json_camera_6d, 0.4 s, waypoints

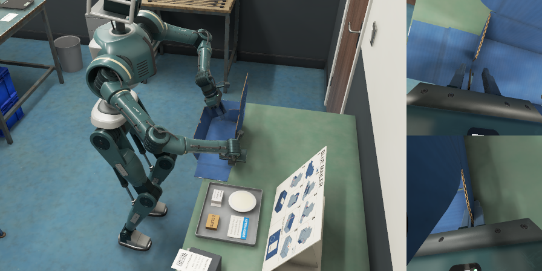R 133 104 1830, 9 27 96, 98 13 -13, 2. L 96 -105 2036, 46 73 50, -19 63 -75, 38. Base. Camera 2080, -1 -76 -65
{"right": {"position": [0.133, 0.104, 1.830], "rotation": [0.161, -0.955, 0.251, 0.983, 0.130, -0.133], "gripper": 0.002}, "left": {"position": [0.096, -0.105, 2.036], "rotation": [0.865, -0.252, -0.435, -0.194, 0.631, -0.751], "gripper": 0.038}, "base": [0.000, 0.000, 0.000]}

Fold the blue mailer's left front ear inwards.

{"right": {"position": [0.132, 0.112, 1.837], "rotation": [0.160, -0.952, 0.261, 0.983, 0.129, -0.132], "gripper": 0.000}, "left": {"position": [0.121, -0.081, 2.047], "rotation": [0.863, -0.258, -0.434, -0.192, 0.629, -0.754], "gripper": 0.028}, "base": [0.000, 0.000, 0.000]}
